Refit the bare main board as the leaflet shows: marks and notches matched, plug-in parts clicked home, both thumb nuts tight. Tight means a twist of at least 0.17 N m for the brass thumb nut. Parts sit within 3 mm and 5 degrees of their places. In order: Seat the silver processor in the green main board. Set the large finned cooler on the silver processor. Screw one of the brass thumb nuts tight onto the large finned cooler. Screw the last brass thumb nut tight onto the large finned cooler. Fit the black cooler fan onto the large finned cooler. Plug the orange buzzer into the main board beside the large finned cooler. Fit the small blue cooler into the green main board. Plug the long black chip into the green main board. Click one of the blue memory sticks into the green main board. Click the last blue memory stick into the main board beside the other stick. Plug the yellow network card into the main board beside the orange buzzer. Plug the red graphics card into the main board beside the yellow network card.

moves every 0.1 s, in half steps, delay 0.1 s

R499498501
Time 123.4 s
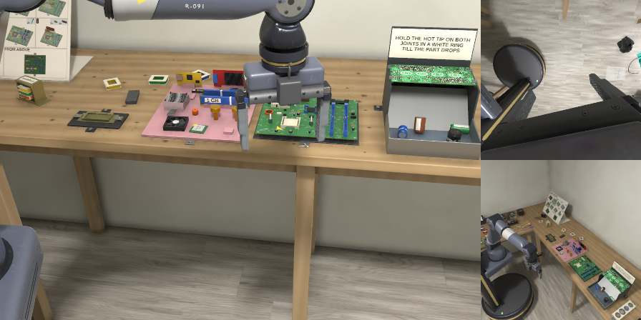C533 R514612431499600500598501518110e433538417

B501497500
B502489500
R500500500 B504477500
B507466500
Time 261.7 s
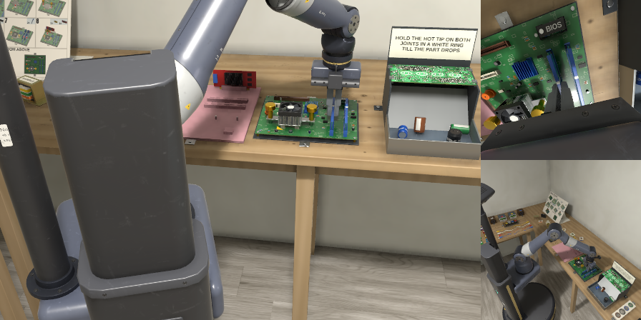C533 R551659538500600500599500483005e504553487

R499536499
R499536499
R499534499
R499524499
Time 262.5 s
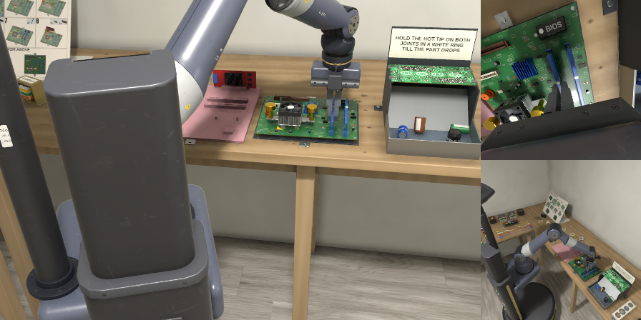C533 R551660538500600500599500483005e504553487

hold
hold
R499498499
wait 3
R499498499500500500510
R499496499500500500509
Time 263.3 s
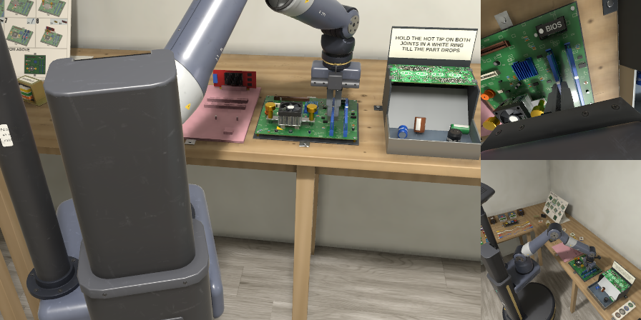C533 R551660538500600500599500483006e504553487

hold
hold
R499494499
R499484499
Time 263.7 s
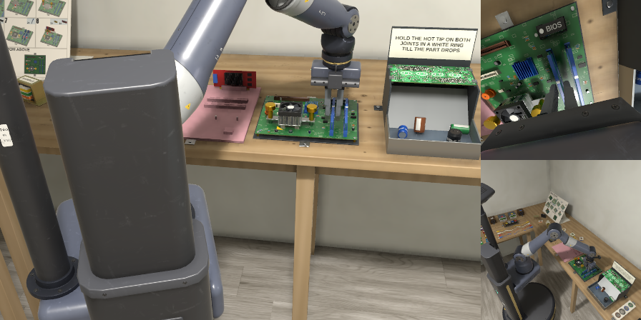C533 R551659538500600500599500483014e503553487

R496470501500498500500
R490454507500494500500
R474450516500488500500
R445464531500474500500
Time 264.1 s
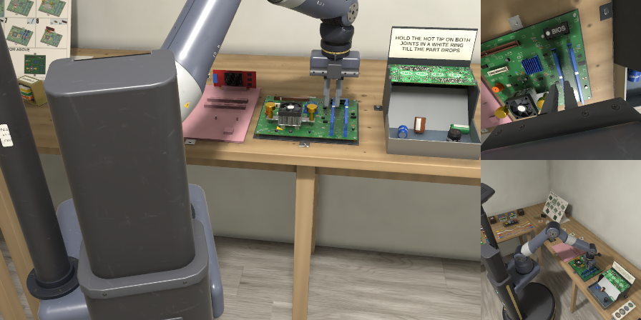C533 R549650540500600500599500488014e500549486

R418484547500460500500
R399494558500452500500
R396498561500450500500
R393498561500448500500
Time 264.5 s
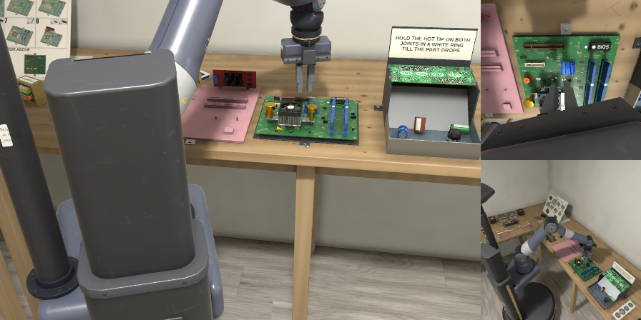C533 R529648551500600499598500522014e490546490

R396498561500450500500
R395500562501450501500
R395500562501450501500
R393498561500448500500
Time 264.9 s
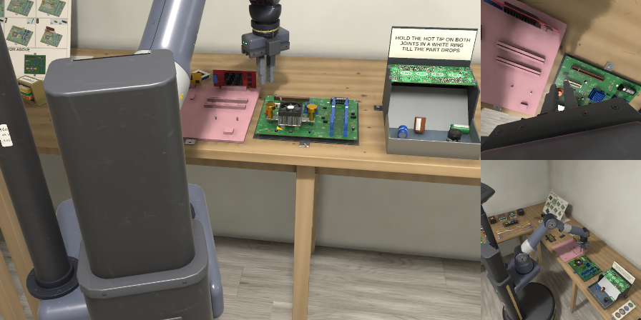C533 R506648565500600499582500557014e479547497

R396498561500448500500
R395500562501448501500
R395500562501450501500
R393500561500450500500
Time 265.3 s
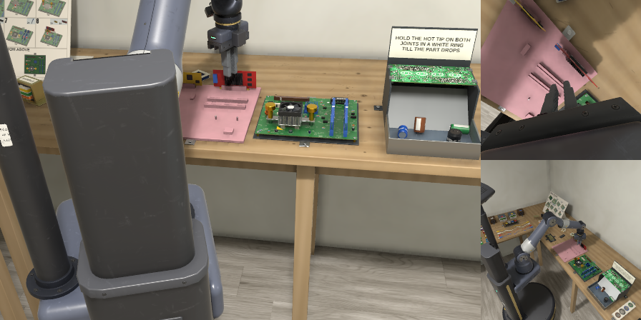C533 R483648579500600499554500584014e469552505

R396500561500450500500
R403506557501452501500
R418512547501460501500
R447512528501474501500
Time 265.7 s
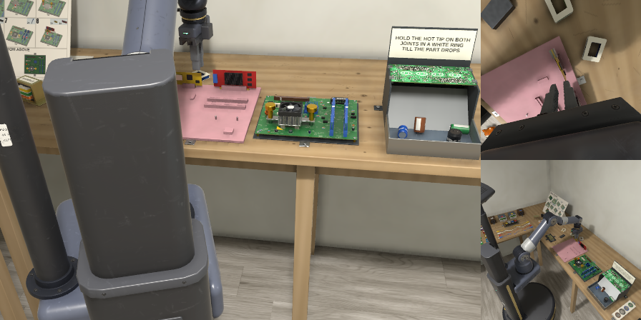C533 R462650591501600499522501597014e459561513

R475508514501488501500
R493502504
R499498501500500500500
R501498499
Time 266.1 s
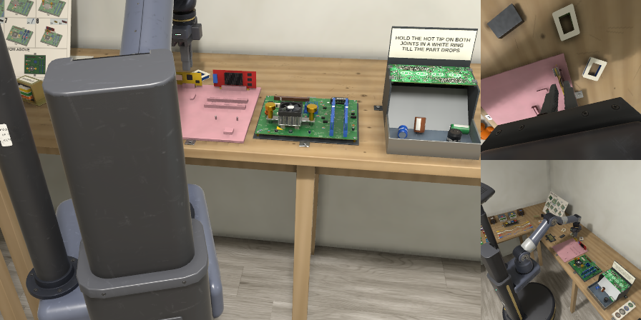C533 R459651593500600499517501599014e458563514

hold
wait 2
R503498497
hold
R503498497
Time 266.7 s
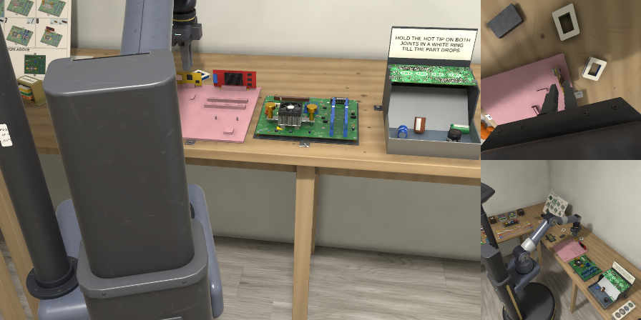C533 R459651593500600499517501599014e458563514

hold
hold
R500506497
R500512497
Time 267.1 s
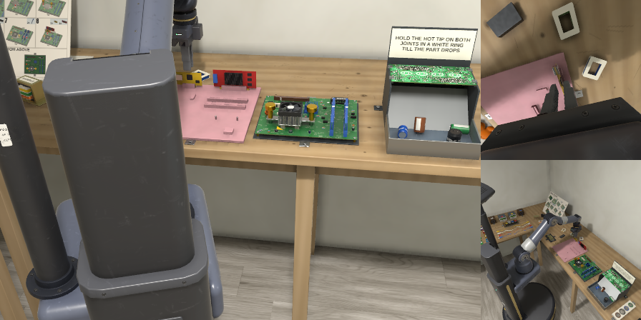C533 R459652593500600499517501599014e458563514

R500516497
R499516499
R500512500
R501506499
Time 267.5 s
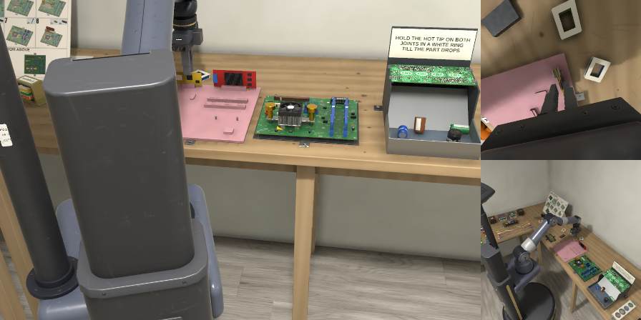C533 R459655593500600499517501599014e458564515

hold
hold
R499498499500500500486
hold
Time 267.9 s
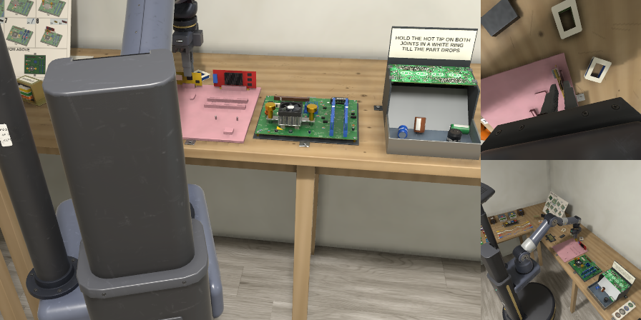C533 R459655593500600499517501599010e458564515

hold
R501498499
hold
hold
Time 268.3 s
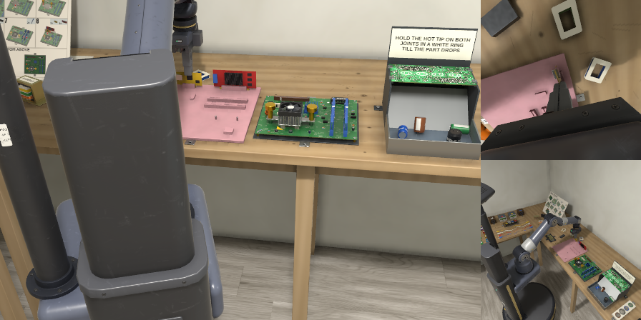C533 R459655593500600499517501599000e458564515

R501488499
R501476499
R506454495
R518442487
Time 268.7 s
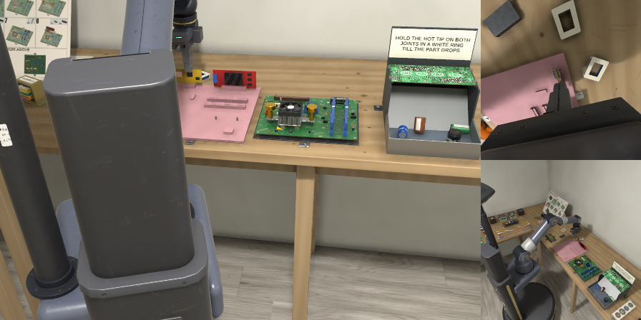C533 R460651593500600499517501599000e458562514

R545448473
R573470459
R592486447
R602494440
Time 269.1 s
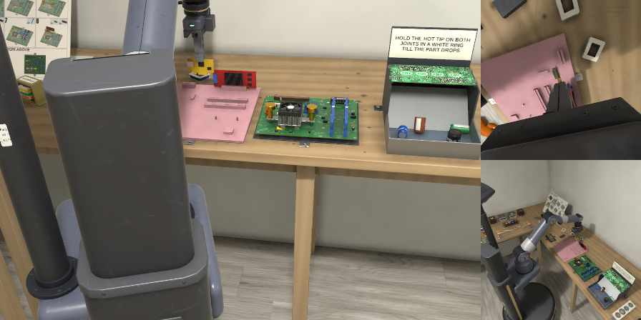C533 R474643585500600499517501599000e465554507

R605498441
R605500441
R604498439
R605498438
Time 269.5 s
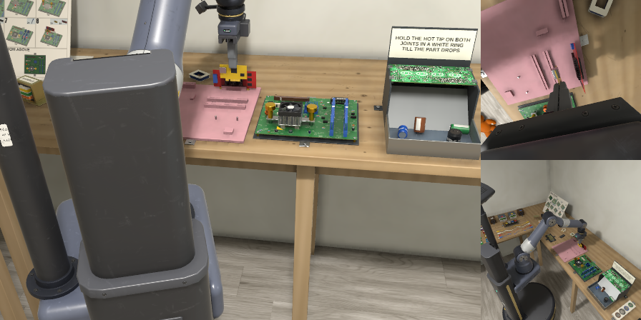C533 R497643572500600499517501599000e475548499

R602500440
R601506442
R580520455
R558532466
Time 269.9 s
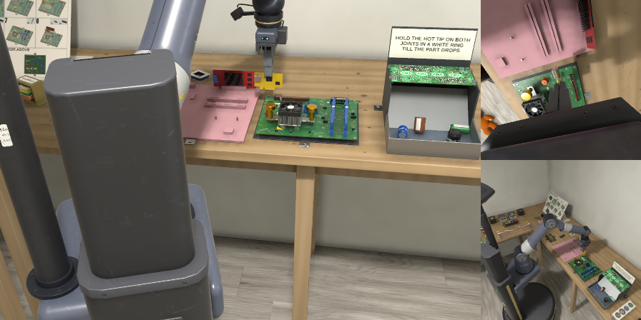C533 R518645560500600499517501599000e484547494

R529530482
R509520492
hold
hold
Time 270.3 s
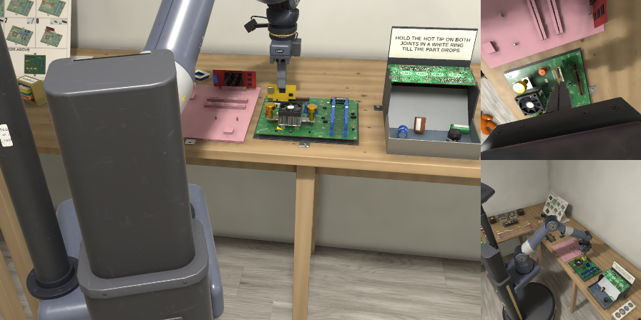C533 R521650558500600499517501599000e487548494

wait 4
R499500499
hold
hold
R499498499
hold
R499502499
R500504500
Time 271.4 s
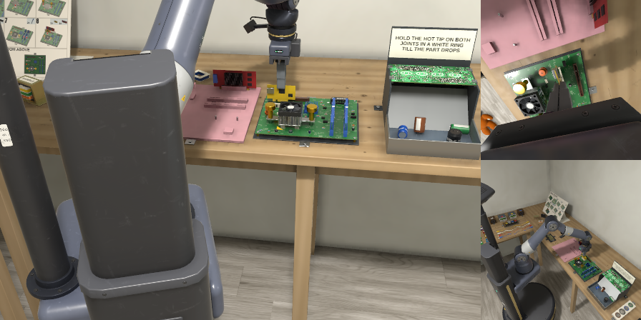C533 R521650558500600499517501599000e487548495

R500508500
R500508497
R500508497
R499508499
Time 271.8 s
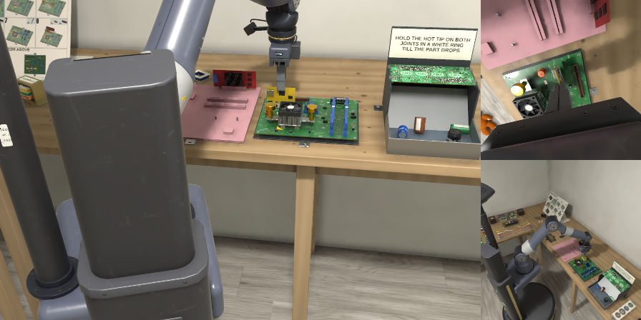C533 R521652558500600499517501599000e487549495

R500516500
R499522499
R499532499
R499542499
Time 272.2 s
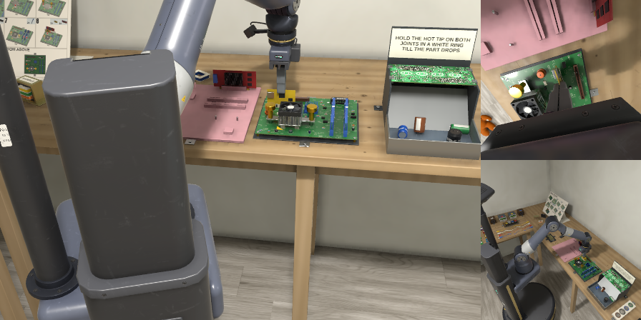C533 R521653558500600500517500599000e488550496

R499542499
R499540499499500501500
R499526499
R499512499
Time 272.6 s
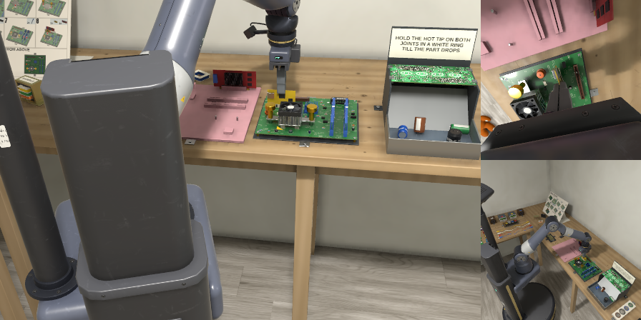C533 R521654558500600500517500599000e488550496

R499502499
R499494499
hold
R499492499
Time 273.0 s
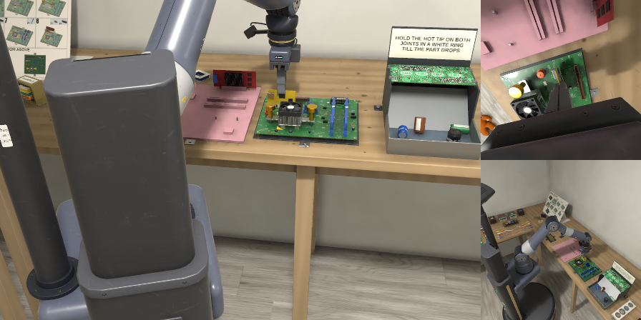C533 R521654558500600499517501599000e487550495

hold
hold
R499498499
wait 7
R499498499500500500514
R499496499
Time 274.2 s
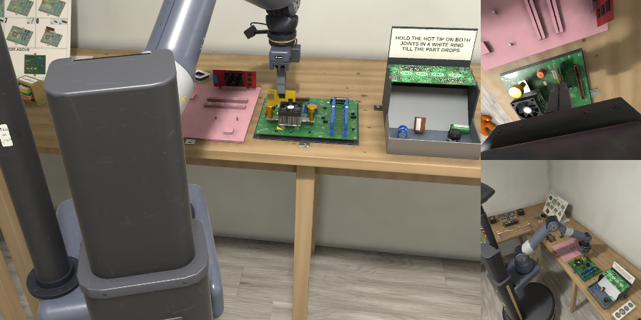C533 R521654558500600499517501599003e487549496

R499494499
hold
R501496499
R501490499
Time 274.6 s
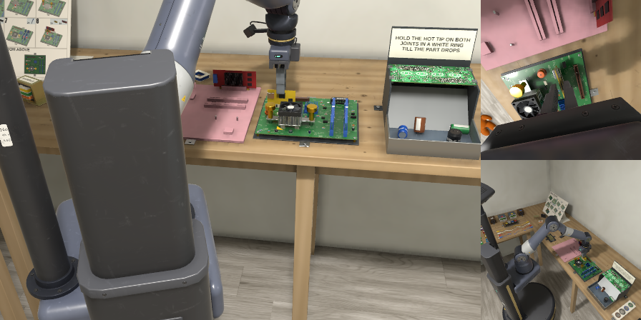C533 R521653558500600499517501599014e487549495

R497480500
R490476507
R479476519
R455486540
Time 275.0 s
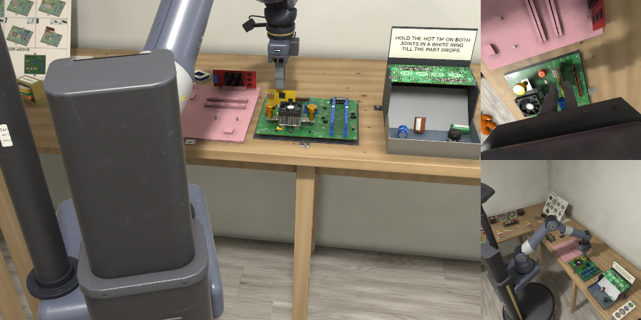C533 R519648560500600499517501599014e486548495

R430496563
R415500579
R411500583
R412500582501500501500
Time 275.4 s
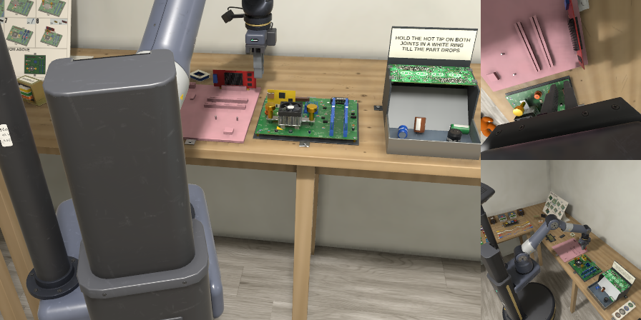C533 R503648576501600499517501599014e478554504

R422500572
R448498547
R475498523
R491498508
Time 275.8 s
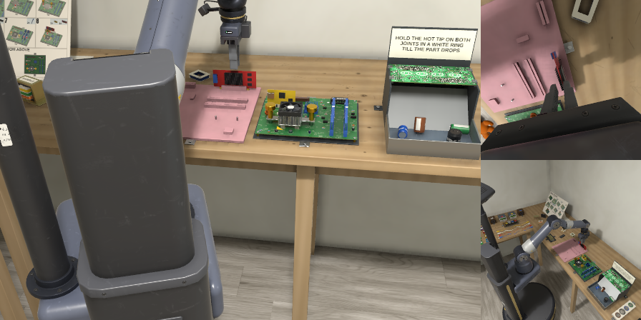C533 R491648587500600499517501599014e473560510

hold
hold
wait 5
R500506497
R500512497
